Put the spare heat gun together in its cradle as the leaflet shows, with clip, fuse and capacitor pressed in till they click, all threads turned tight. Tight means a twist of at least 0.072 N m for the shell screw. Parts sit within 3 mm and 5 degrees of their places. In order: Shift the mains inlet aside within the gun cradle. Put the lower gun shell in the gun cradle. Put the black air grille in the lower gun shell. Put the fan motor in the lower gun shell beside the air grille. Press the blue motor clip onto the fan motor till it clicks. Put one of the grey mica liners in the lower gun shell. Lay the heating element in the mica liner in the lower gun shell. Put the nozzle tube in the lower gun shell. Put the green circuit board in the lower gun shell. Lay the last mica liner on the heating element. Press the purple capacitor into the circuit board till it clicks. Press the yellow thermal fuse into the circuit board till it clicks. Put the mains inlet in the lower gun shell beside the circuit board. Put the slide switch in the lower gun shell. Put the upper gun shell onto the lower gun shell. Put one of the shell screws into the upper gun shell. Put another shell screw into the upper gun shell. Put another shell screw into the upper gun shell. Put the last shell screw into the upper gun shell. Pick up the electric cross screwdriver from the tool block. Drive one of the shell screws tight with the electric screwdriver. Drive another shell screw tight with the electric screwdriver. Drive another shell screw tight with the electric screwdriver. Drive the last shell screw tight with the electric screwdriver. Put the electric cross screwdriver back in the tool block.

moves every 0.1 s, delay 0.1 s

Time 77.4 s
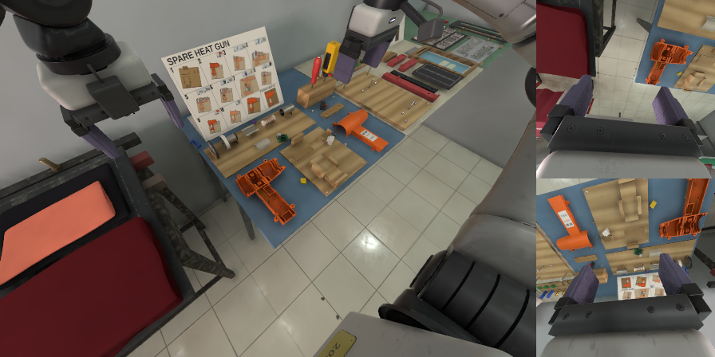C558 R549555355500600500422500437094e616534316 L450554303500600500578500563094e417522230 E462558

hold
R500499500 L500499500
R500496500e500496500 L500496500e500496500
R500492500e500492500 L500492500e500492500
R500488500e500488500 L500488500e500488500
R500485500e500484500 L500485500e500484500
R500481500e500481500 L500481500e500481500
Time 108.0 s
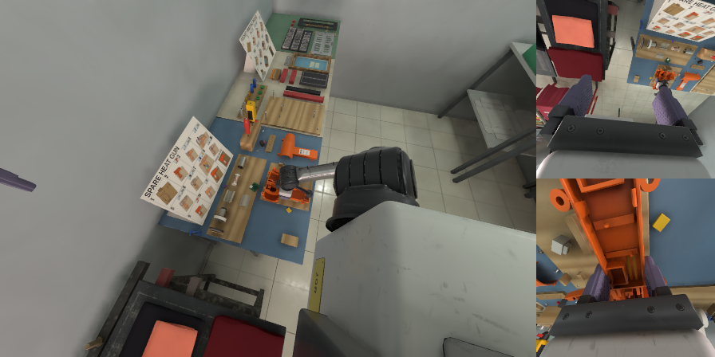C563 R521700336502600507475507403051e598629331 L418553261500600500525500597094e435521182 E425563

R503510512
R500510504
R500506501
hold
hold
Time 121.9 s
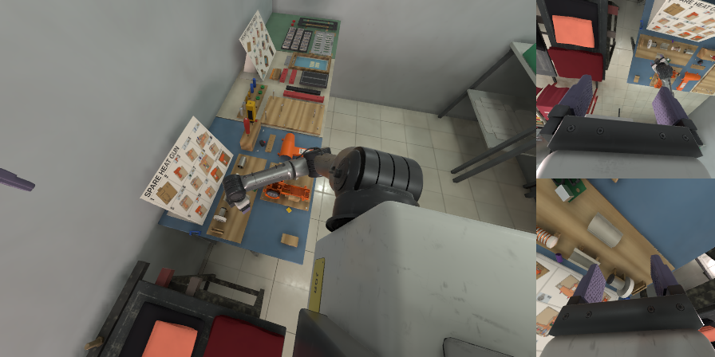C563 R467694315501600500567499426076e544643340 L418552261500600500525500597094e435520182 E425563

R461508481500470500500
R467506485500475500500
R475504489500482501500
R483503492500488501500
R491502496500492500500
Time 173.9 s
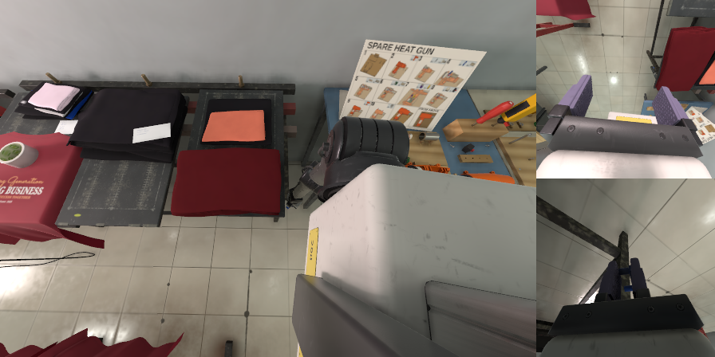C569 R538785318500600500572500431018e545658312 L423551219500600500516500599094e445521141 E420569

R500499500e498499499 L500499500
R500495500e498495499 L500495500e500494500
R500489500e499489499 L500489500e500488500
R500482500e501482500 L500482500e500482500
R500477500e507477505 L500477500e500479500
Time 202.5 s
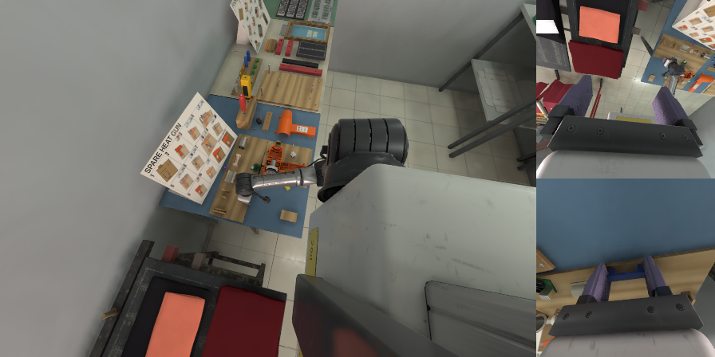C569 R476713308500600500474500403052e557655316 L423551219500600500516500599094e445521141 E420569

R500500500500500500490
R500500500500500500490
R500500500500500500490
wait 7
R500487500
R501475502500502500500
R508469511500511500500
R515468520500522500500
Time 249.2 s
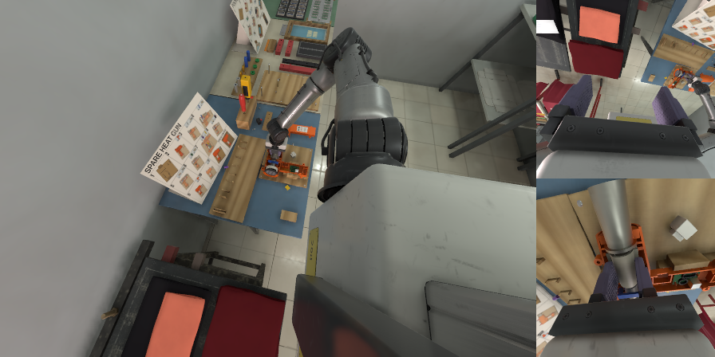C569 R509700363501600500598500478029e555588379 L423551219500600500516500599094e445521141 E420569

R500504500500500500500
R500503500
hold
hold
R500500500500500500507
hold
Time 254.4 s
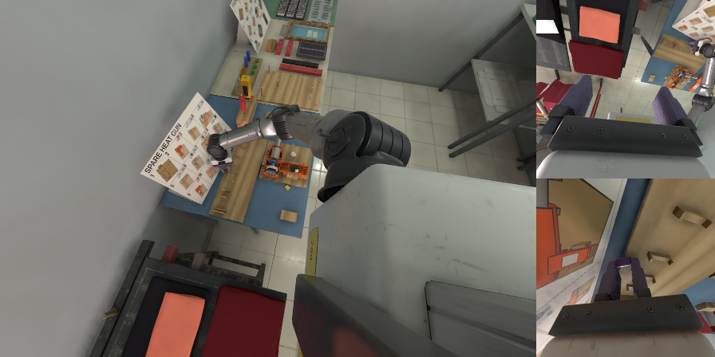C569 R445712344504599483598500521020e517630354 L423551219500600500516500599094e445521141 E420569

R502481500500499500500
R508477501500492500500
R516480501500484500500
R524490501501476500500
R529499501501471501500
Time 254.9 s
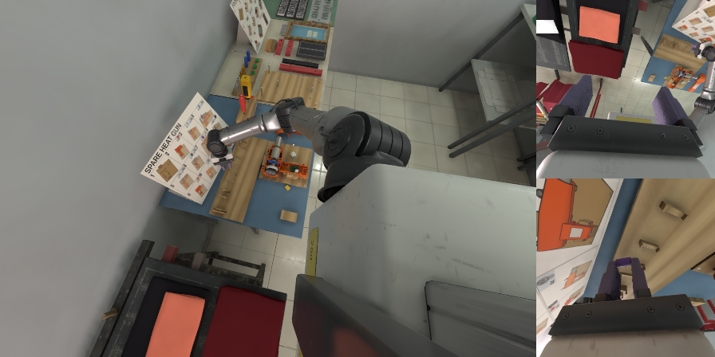C569 R449703345505599484595500532020e521626359 L423551219500600500516500599094e445521141 E420569

R531504501500469500500
R531505502500469499500
R530506502500469499500
R529506501500470499500
R525506501500474499500
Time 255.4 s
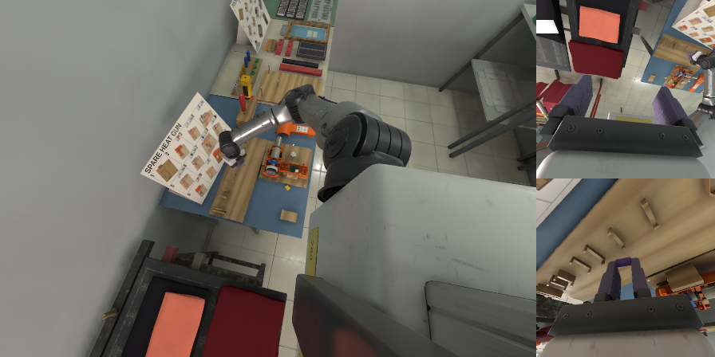C569 R465704346512599491561500579020e530620366 L423551219500600500516500599094e445521141 E420569

R520506502499479499500
R513507501499486499500
R508508500500492500500
R504508500
R501506500
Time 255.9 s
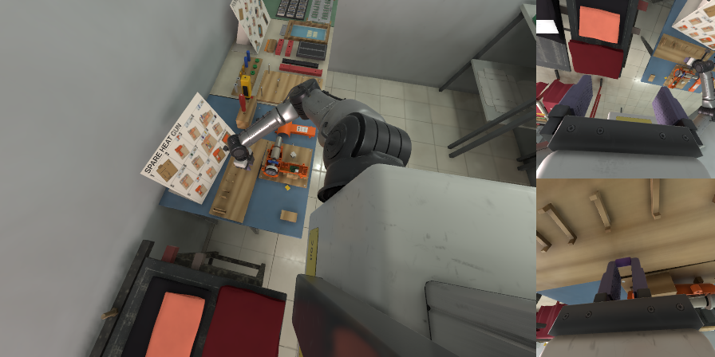C569 R475708346516599495531500595020e533618367 L423551219500600500516500599094e445521141 E420569

R499502500500500500500
R499500500
hold
hold
R500501500
R500502500501502500500
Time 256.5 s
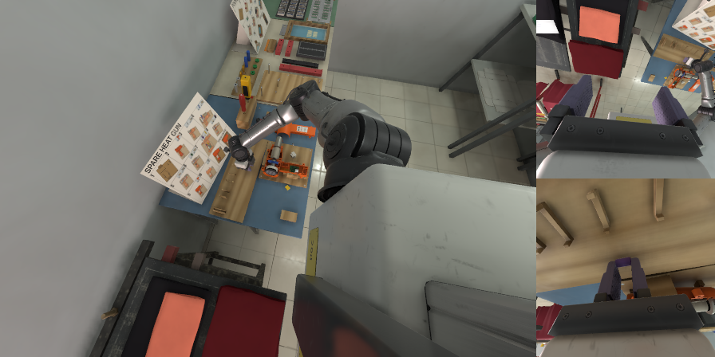C569 R475710346516599495530500595020e533619367 L423551219500600500516500599094e445521141 E420569

R500503500
R500504500
R500504500
R500503500
R500502500
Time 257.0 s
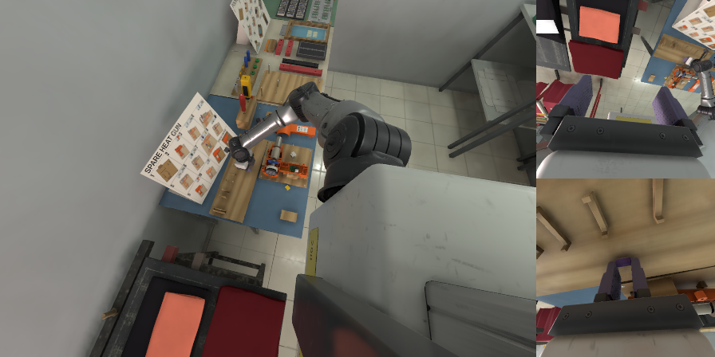C569 R475711346516599496532499595020e533620366 L423551219500600500516500599094e445521141 E420569

hold
hold
R500500500500501500511
hold
R500500500500500500500
hold
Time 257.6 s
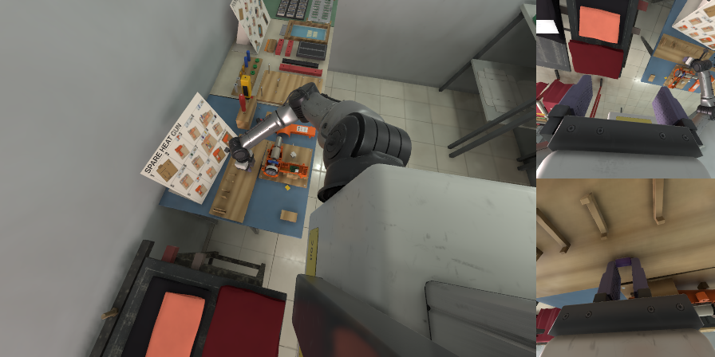C569 R475712346516599496533499594025e532620366 L423551219500600500516500599094e445521141 E420569

hold
hold
R500489500
R500478500501501500513
R499475502506508501500
R499479502511517501500
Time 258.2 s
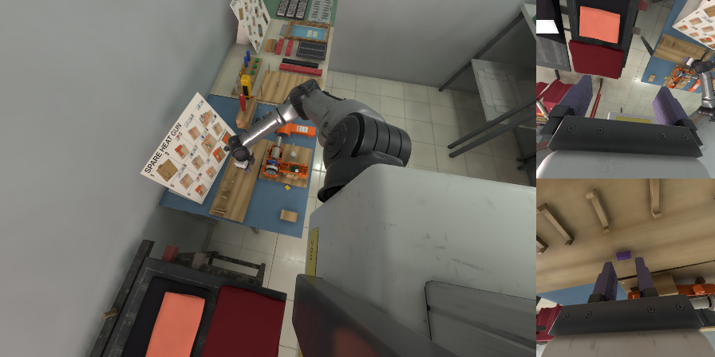C569 R475707346516599496533498594031e533617368 L423551219500600500516500599094e445521141 E420569

R499488501516523502500
R498496502519526503500
R497500502519527503500
R498500502519528504500e498517489
R498500502520527506500
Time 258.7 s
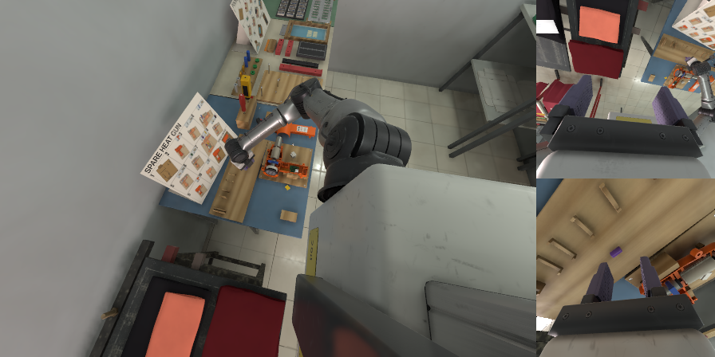C569 R474701348514597519569476569044e534618367 L423551219500600500516500599094e445521141 E420569

R499501502520527507500
R498500503520526509500
R498499503520525511500
R499499502520525512500
R499500501520524512500
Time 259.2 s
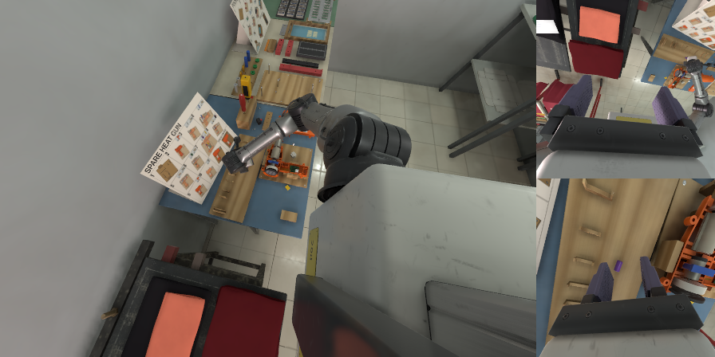C569 R473701349516587546595474516044e532627360 L423551219500600500516500599094e445521141 E420569

R499499501519521512500
R499499501516518511500
R499499501512513508500
R499499501508509505500
R500499501505505503500
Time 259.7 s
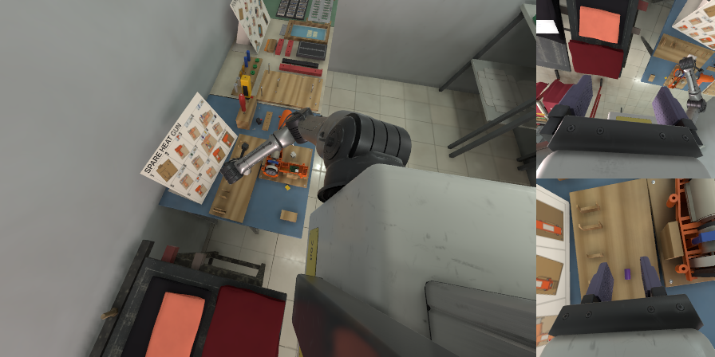C569 R472700350520573565597496475044e531635353 L423551219500600500516500599094e445521141 E420569

R500500500503503501500
R500501500501501500500
hold
hold
hold
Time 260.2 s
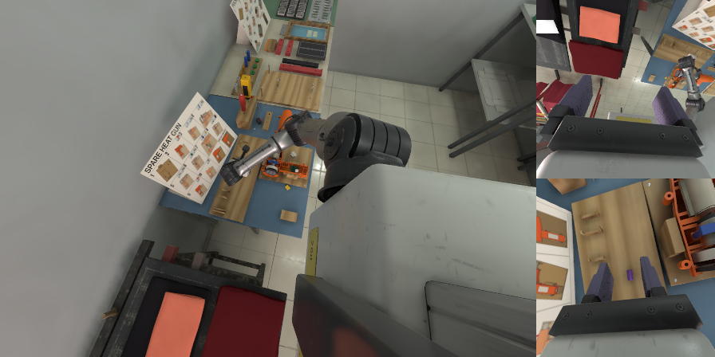C569 R472700350522571567595500469044e530636352 L423551219500600500516500599094e445521141 E420569

R501508500500501500478
R501515501
R501516500500501500500
R500514499
R500512500
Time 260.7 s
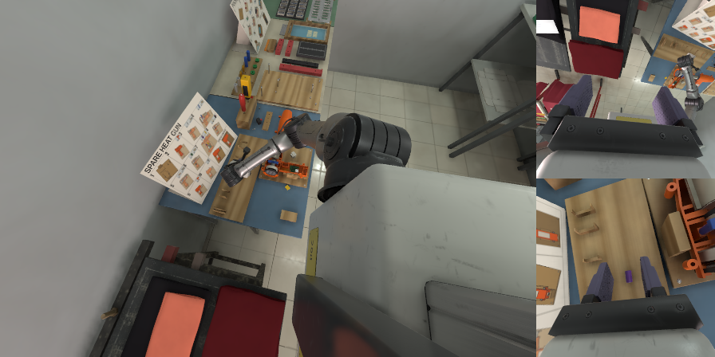C569 R473705350523571567595500468043e529638350 L423551219500600500516500599094e445521141 E420569

R500510500
R500507500
R500505500
hold
hold
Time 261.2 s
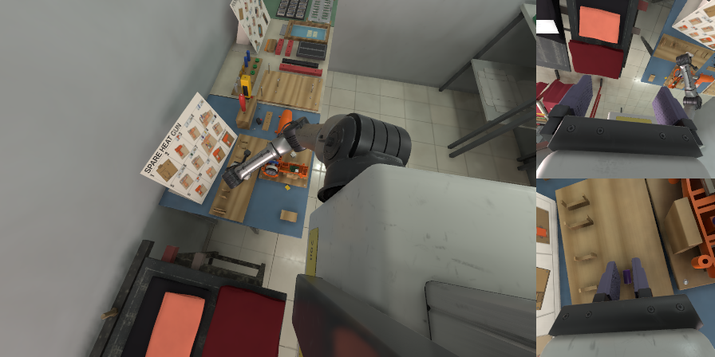C569 R473710350523571567595500468022e529639347 L423551219500600500516500599094e445521141 E420569

R500500500500500500478
hold
hold
hold
hold
hold
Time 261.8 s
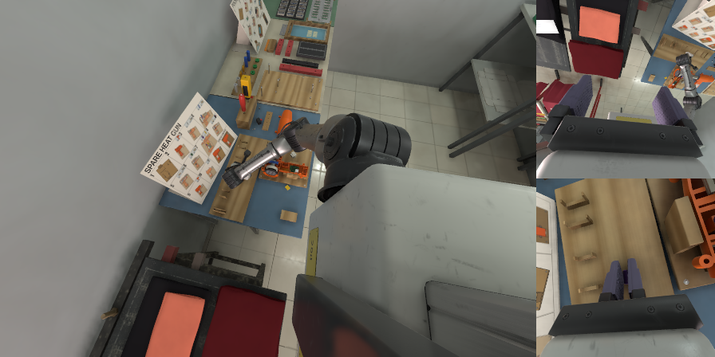C569 R473710350523571567595500468010e528639347 L423551219500600500516500599094e445521141 E420569

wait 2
R500487500
R502475500498500500500
R513470502489499501500
R527472503479497501500
R537476504472496501500
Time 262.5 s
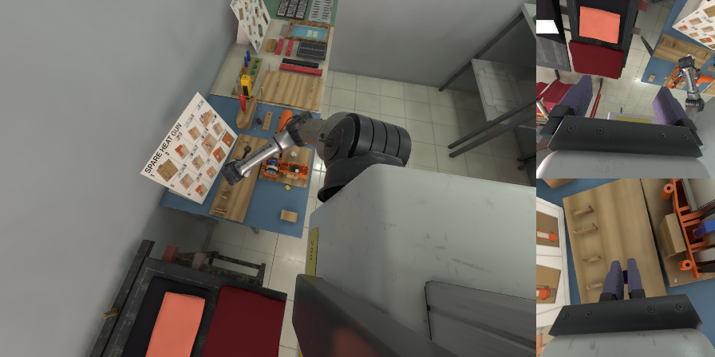C569 R475702350522575562595499468010e533635353 L423551219500600500516500599094e445521142 E420569

R541482503468495502500
R542486502466495503500
R543489501466495503500
R542493501466495504500
R542496500466495505500
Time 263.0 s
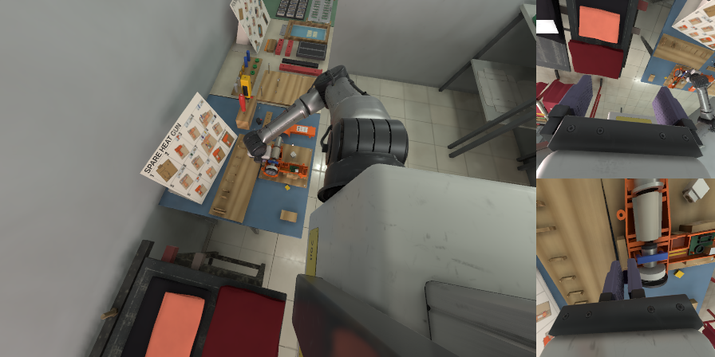C569 R496692352515598513598487482010e554605373 L423551219500600500516500599094e445521141 E420569

R537499501469496505500
R531502502474497505500
R530505503476497506500e504485502
R530507503477497506500e514501497
R531508503477497506500e526517491
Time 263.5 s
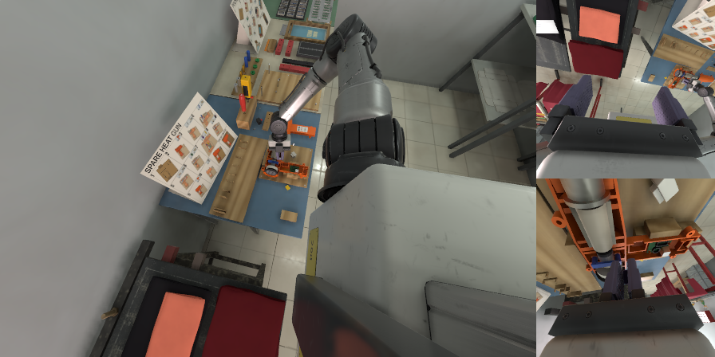C569 R515692352507592461599490497010e556581380 L423551219500600500516500599094e445521141 E420569

R528509502478496506500
R526512502480497505500
R517514500486498504500
R507516499494499502500
R501514500499499500500
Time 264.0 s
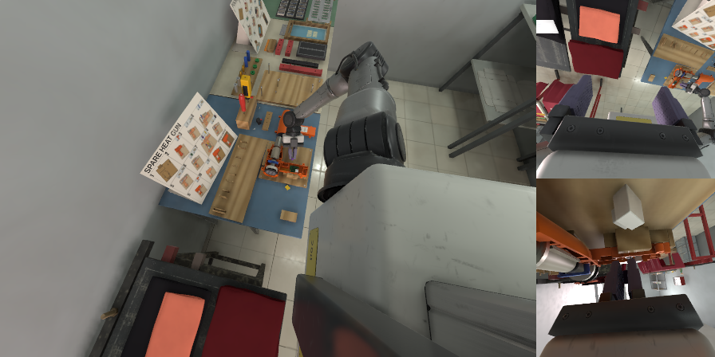C569 R529698354502571430600500503010e570595373 L423551219500600500516500599094e445521141 E420569

R500509500
R500504500
R500501500
hold
hold
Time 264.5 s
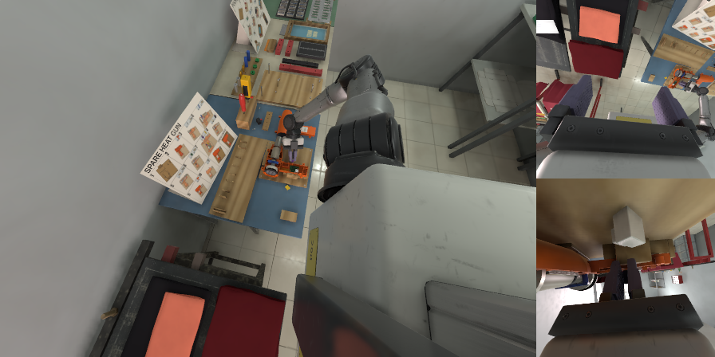C569 R530702353503571429600500504010e570601371 L423551219500600500516500599094e445521141 E420569

R500501500
R500503500
R500504500
R500504501
R500504501
R500503500
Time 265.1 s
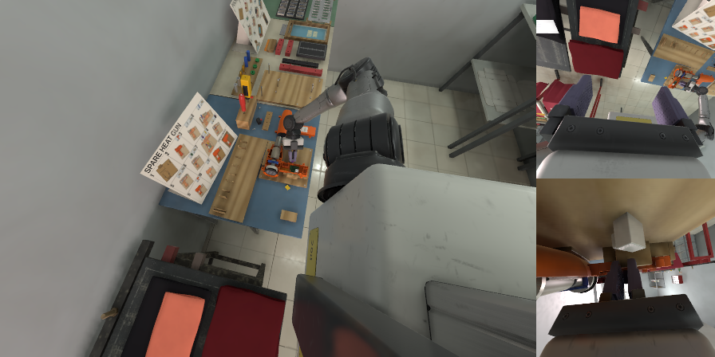C569 R530704354503571429600500504010e570602370 L423551219500600500516500599094e445521141 E420569

hold
R500501500
hold
hold
R500500500500500500510
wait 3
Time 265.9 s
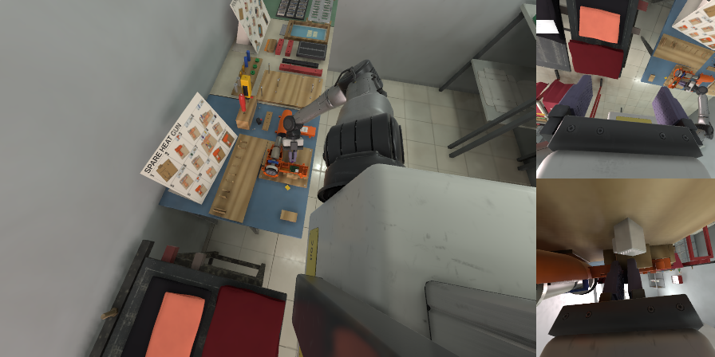C569 R530704354503571429600500504010e570603370 L423551219500600500516500599094e445521141 E420569

hold
hold
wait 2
R500491500
R500481500
R500472501501500501500
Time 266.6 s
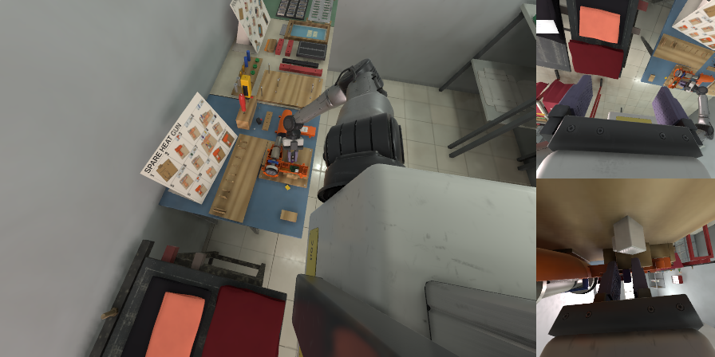C569 R530703354503571429600500504020e570602370 L423551219500600500516500599094e445521142 E420569

R500469501503498502524
R500480500509494503500
R498492500515491506500e477462515
R497499499517490508500e452460518
R497500500517490507500
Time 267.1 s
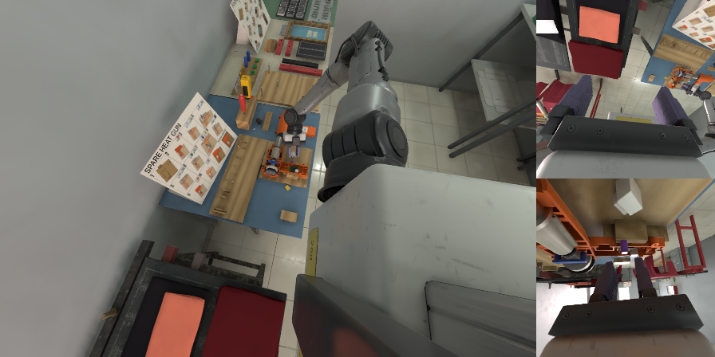C569 R530692354504580440599504512033e564582378 L423551219500600500516500599094e445521141 E420569

R498500503516491505500
R501501501515491504500
R501500501512493503500
R499500501508495502500
R499500501506496502500
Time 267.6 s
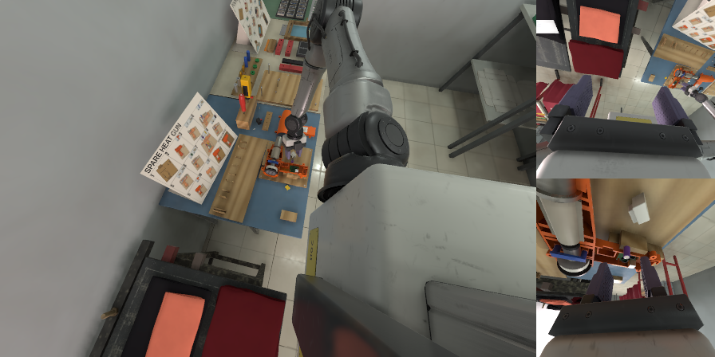C569 R529692354503594465595508531044e539569383 L423551219500600500516500599094e445521141 E420569

R500500500506496502500e500498501
R499500500506496501500
R500499500506496501500e510501501
R499499501507496502500
R499500501509494502500
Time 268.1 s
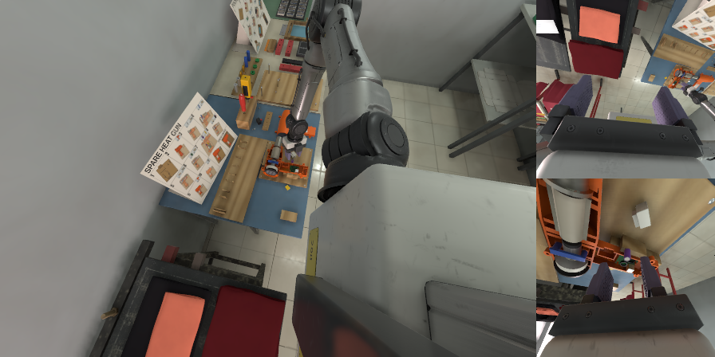C569 R529692354503597476592507539044e540568383 L423551219500600500516500599094e445521141 E420569

R499501501512492502500
R498500501513492502500
R498500501511493502500
R499500501507495501500
R500500500504497501500
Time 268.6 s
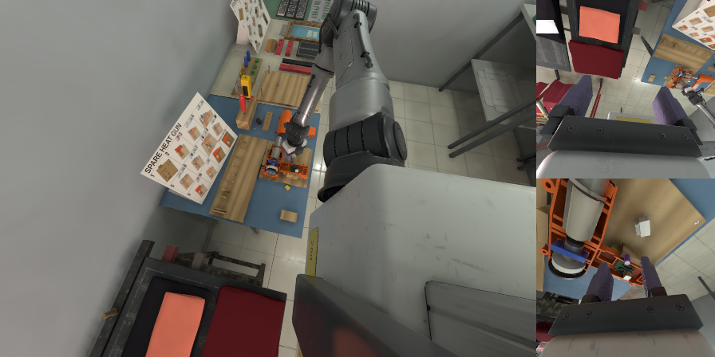C569 R528692355501600496586501551044e549571382 L423551219500600500516500599094e445521141 E420569

hold
R500500500
hold
hold
hold
R500508500500499500478
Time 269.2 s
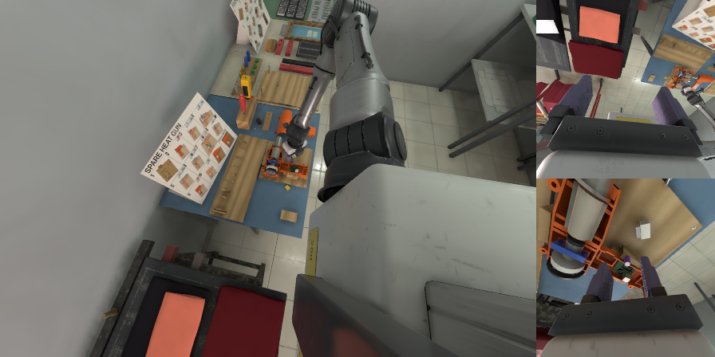C569 R528692355500600500584500554044e550572382 L423551219500600500516500599094e445521141 E420569

R500516500500497500500
R501517500
R500513500500499500500
R499511501
R500510500
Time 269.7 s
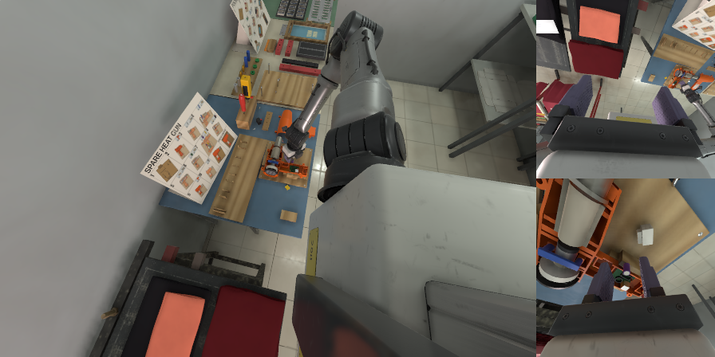C569 R528698355500600500583500556037e558580380 L423551219500600500516500599094e445521141 E420569

R500507499
R500504500
hold
hold
R499500500500499500478
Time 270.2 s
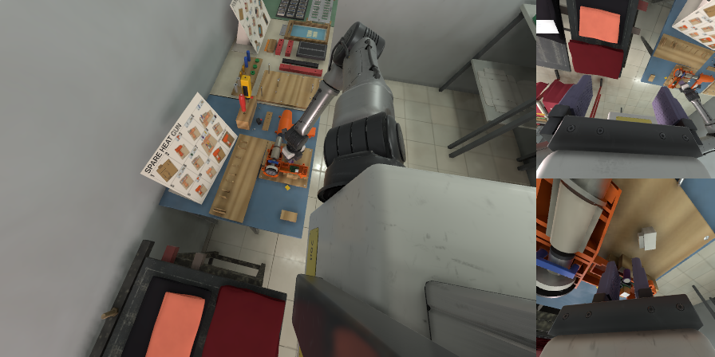C569 R528702355500600500583500556022e561584378 L423551219500600500516500599094e445521141 E420569

hold
hold
hold
hold
hold
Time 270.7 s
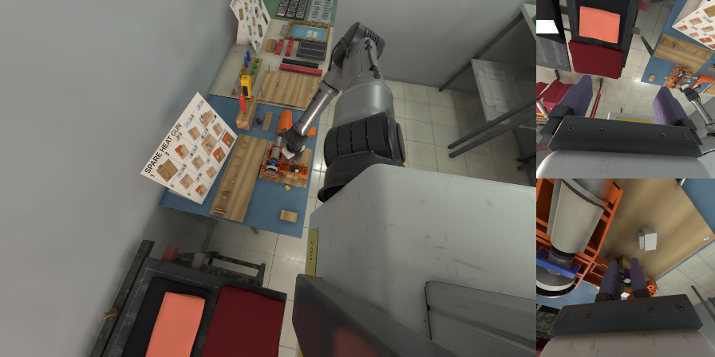C569 R528702355500600500582500557013e561584378 L423551219500600500516500599094e445521141 E420569

hold
hold
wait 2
R500492500
R500485498
R500486490500501500500
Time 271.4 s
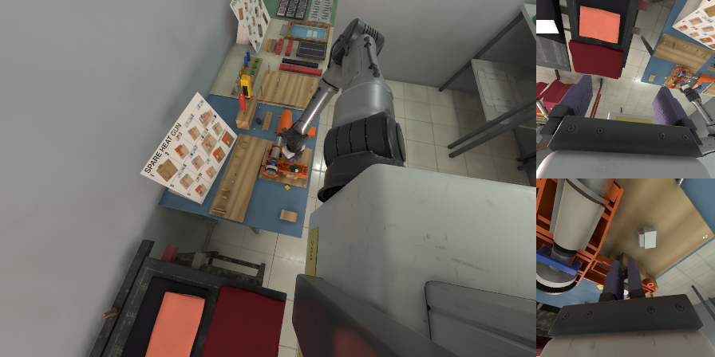C569 R528699355500600500582500557010e560583379 L423551219500600500516500599094e445521141 E420569

R501492480500502500500
R502500475500502499500
R501506478500502500500
R500509486
R500509494500501500500
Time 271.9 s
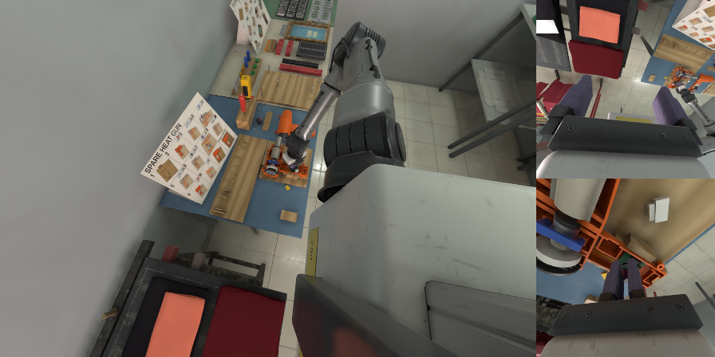C569 R528698345500600500584500554010e562584378 L423551219500600500516500599094e445521141 E420569

R500507499
R500504500
R500502501
hold
hold
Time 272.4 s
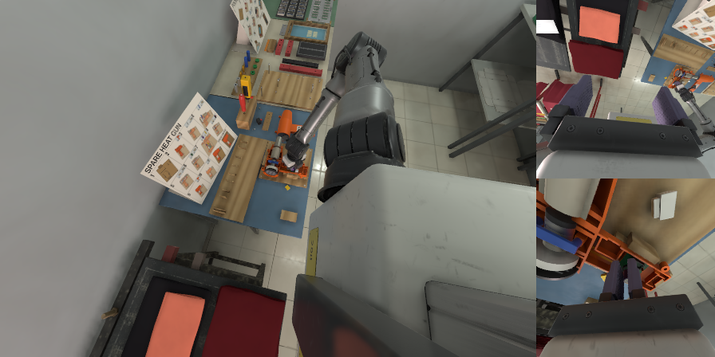C569 R528701344500600500584500554010e565589376 L423551219500600500516500599094e445521141 E420569

hold
R500501500
R500502500500501499500
R500503499
R500503499
R500503500
R500503500
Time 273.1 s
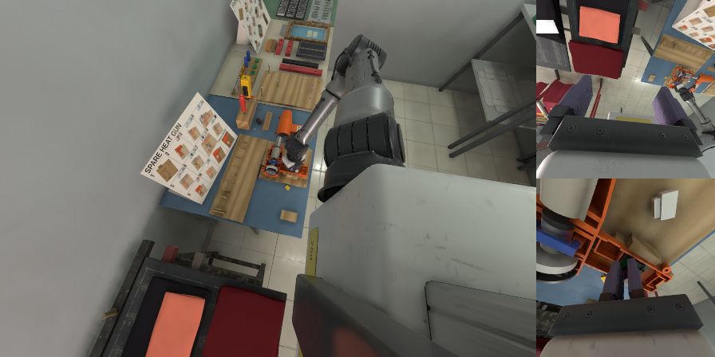C569 R528702344501600500585499553010e565590376 L423551219500600500516500599094e445521141 E420569

hold
R500501500
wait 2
R500503500
R500505500
R500506500
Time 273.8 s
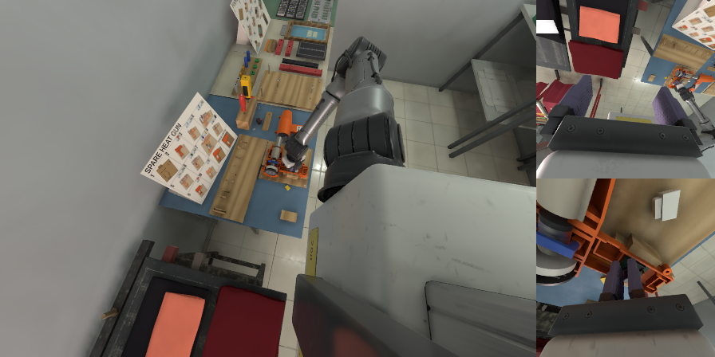C569 R528703344501600500585499553010e566591375 L423551219500600500516500599094e445521141 E420569

R500507500
hold
hold
R500504500
R500501500
hold
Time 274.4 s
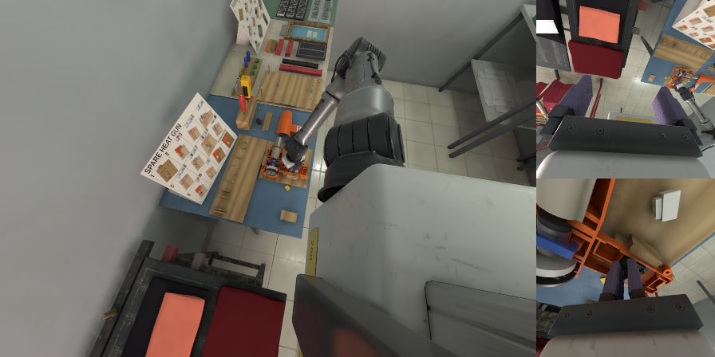C569 R528703344502600499585499553010e566592375 L423552219500600500516500599094e445521141 E420569

R500500500
hold
hold
R500499500
R500498500
hold
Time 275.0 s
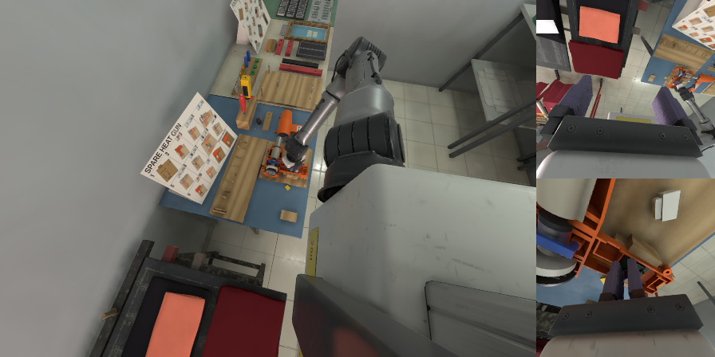C569 R528703344501600500585499553010e566591375 L423551219500600500516500599094e445521141 E420569

hold
hold
R500501500
R500502500500500500510
R500502500
hold
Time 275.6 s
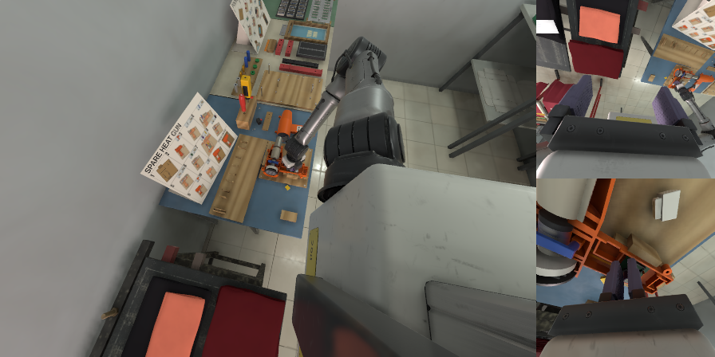C569 R528703344501600500585499553010e566591375 L423551219500600500516500599094e445521141 E420569

hold
hold
hold
R500490500
R500480499501500501524
R499477495506499504500
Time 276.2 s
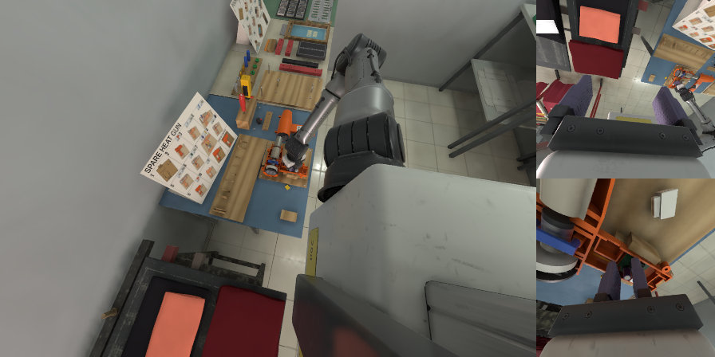C569 R528700344501600500585499553020e565590376 L423551219500600500516500599094e445521141 E420569

R497481487512498508500
R495494479518497514500
R493506475524496518500
R493512472526497519500
R492513473526497518500
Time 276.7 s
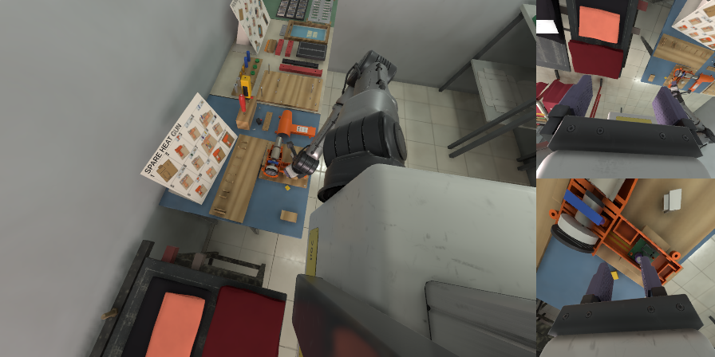C569 R526696335478593530582501557044e575597370 L423551219500600500516500599094e445521141 E420569

R493513476524497516500
R494511479520498514500
R496508484515498510500
R498506489510499506500
R499504494506499504500
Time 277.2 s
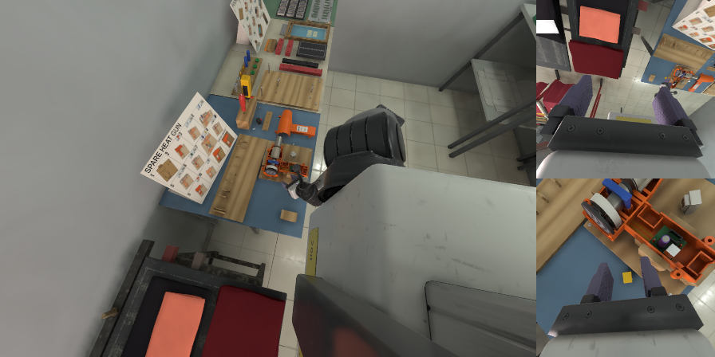C569 R523701324455568558579500561044e591622345 L423551219500600500516500599094e445521141 E420569

R499502497
R499501499501500501500
hold
hold
hold
